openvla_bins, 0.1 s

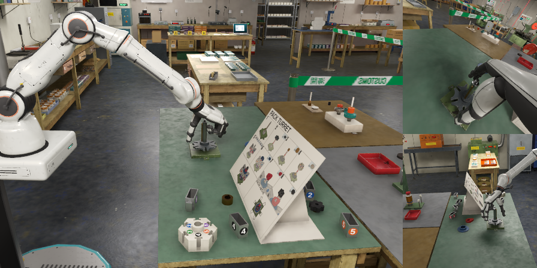R 14 6 1428, -14 79 60, 88 -18 45, 127, tips 22 -8 177, 33 140 179, 9 142 178, -14 57 94, -30 55 85. Base. Camera 1489, 1 -92 -38

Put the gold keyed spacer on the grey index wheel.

128 115 123 128 128 128 204 128 132 128 128 126 128 128 125 128 128 128 128 128 128 128 128 128 128
